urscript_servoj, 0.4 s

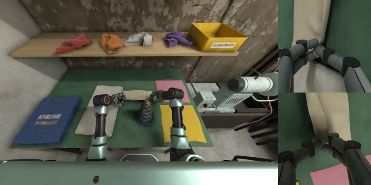R joints 8 -7 105 20 -85 3, 551 -100 815, 44 45 -78, 89 -12 44, 0, tips 0 -13 143, 12 -3 145, -12 1 142. L joints 1 -8 112 14 -81 -1, 531 122 804, 52 -36 -78, -85 -10 -52, 0, tips 0 -8 141, 12 -18 146, -12 -20 145. Torso joints 661. Base. Head 0 52. Camera 128 0 1416, 62 0 -78, 0 -100 0
servoj([0.1404, -0.1242, 1.8401, 0.3525, -1.4843, 0.0521]) # right
rq_move(255) # right
set_thumb([0.000, -0.013, 0.143]) # right
set_index([0.012, -0.003, 0.145]) # right
set_middle([-0.012, 0.001, 0.142]) # right
servoj([0.0182, -0.1410, 1.9508, 0.2488, -1.4082, -0.0121]) # left
rq_move(255) # left
set_thumb([0.000, -0.008, 0.141]) # left
set_index([0.012, -0.018, 0.146]) # left
set_middle([-0.012, -0.020, 0.145]) # left
set_torso([0.661])
set_base([0.000, 0.000, 0.0000])
set_head([0.0009, 0.9004])

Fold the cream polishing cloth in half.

servoj([0.1295, -0.1244, 1.8464, 0.3535, -1.4808, 0.0499]) # right
set_thumb([0.000, 0.001, 0.136]) # right
set_index([0.012, -0.015, 0.138]) # right
set_middle([-0.012, -0.004, 0.140]) # right
servoj([0.0078, -0.1421, 1.9560, 0.2487, -1.4039, -0.0153]) # left
set_thumb([0.000, -0.018, 0.134]) # left
set_index([0.012, -0.004, 0.141]) # left
set_middle([-0.012, -0.012, 0.142]) # left
set_base([0.000, 0.000, 0.0002])
